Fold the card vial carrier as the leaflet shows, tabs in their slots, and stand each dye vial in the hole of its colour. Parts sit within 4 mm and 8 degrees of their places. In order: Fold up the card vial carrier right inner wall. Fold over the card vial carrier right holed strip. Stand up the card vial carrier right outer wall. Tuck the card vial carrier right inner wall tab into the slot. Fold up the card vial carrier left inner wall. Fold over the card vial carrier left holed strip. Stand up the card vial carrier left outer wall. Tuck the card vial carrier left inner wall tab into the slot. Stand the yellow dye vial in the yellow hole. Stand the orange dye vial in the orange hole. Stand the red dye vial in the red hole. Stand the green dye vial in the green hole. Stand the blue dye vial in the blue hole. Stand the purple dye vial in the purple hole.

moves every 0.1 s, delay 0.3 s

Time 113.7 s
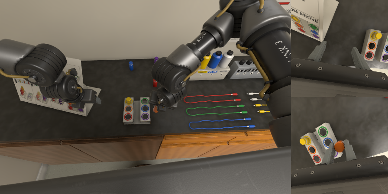C557 R513640327488593534597518484026e560540335 L438631326502594534600500496070e383536306 E493556

R472499504501481503500
R471499504501481503500
R471499504502481503500
R471499504502481503500
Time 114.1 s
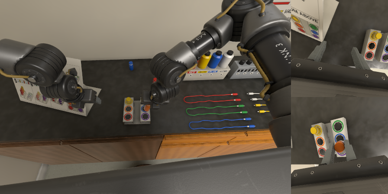C557 R502639329476592531597521511026e562542336 L438630326502594534600499496070e383536306 E493556

R472500504502481503500
R472500503501481503500
R475500502501482502500
R479500502501483502500
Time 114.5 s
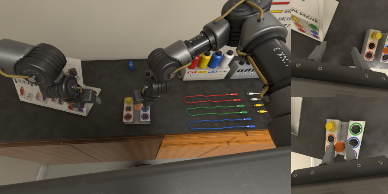C557 R489639331465591525590524537026e564547336 L437630326502594534600500496070e383536306 E493556

R484505501501488502500
R489509501500494501500e494506500
R495508501e495505501
Re498501501
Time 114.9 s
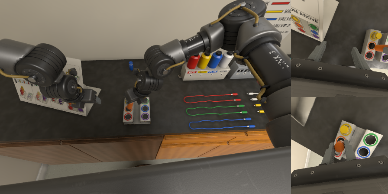C557 R480640332458589516577526558026e563550336 L438630326502594534600500496070e383536306 E493556

hold
hold
R500500499
hold
